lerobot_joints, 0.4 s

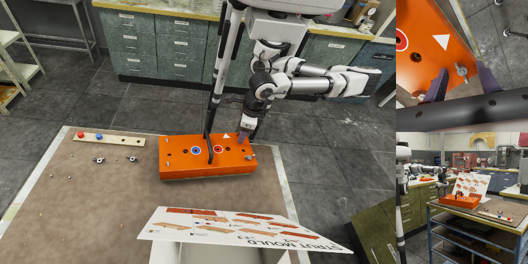R joints -49 107 78 128 70 89 23, 582 -115 99, 0 0 -100, -97 25 0, 50. Torso joints 627. Base. Camera 1061 -317 649, -65 5 -76, -4 99 10
{"j1.pos": -48.7, "j2.pos": 106.5, "j3.pos": 78.0, "j4.pos": 128.1, "j5.pos": 69.7, "j6.pos": 89.0, "j7.pos": 23.4, "grip.pos": 45, "t1.pos": 626.8, "forward.pos": 0.0, "left.pos": 0.0, "turn_left.pos": 0.0}

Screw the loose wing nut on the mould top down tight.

{"j1.pos": -48.9, "j2.pos": 106.6, "j3.pos": 77.9, "j4.pos": 128.2, "j5.pos": 69.7, "j6.pos": 89.0, "j7.pos": 23.4, "grip.pos": 3, "t1.pos": 626.8, "forward.pos": 0.0, "left.pos": 0.0, "turn_left.pos": 0.0}
